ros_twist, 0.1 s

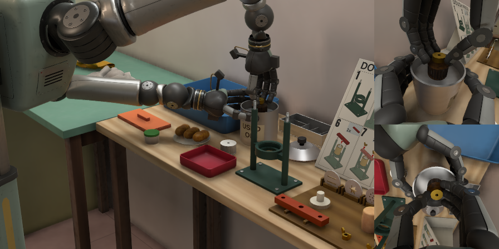R 556 -409 980, 8 0 -100, 100 -1 8, 20, tips 0 -20 145, 23 16 146, 0 18 148, -23 16 146. L 554 -396 943, 41 -90 -13, -91 -41 -1, 102, tips 0 63 145, 23 -52 147, 0 -57 146, -23 -56 147. Base. Camera -899 -1193 1584, 75 54 -38, 57 -82 -2

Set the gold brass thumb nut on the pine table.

right_twist: {linear: {x: -0.005, y: 0.000, z: 0.001}, angular: {x: 0.00, y: 0.00, z: 0.13}}
right_gripper: {position: 0.006}
right_thumb: {thumb_x: 0.000, thumb_y: 0.025, thumb_z: -0.015}
right_index: {index_x: 0.000, index_y: -0.006, index_z: -0.009}
right_middle: {middle_x: 0.000, middle_y: -0.038, middle_z: -0.004}
right_ring: {ring_x: 0.000, ring_y: 0.000, ring_z: 0.000}
left_twist: {linear: {x: 0.000, y: 0.000, z: 0.000}, angular: {x: 0.00, y: 0.00, z: 0.00}}
left_gripper: {position: 0.086}
left_thumb: {thumb_x: 0.000, thumb_y: -0.010, thumb_z: 0.000}
left_index: {index_x: 0.000, index_y: 0.000, index_z: 0.000}
left_middle: {middle_x: 0.000, middle_y: 0.000, middle_z: 0.000}
left_ring: {ring_x: 0.000, ring_y: 0.000, ring_z: 0.000}
cmd_vel: {linear: {x: 0.000, y: 0.000}, angular: {z: 0.00}}
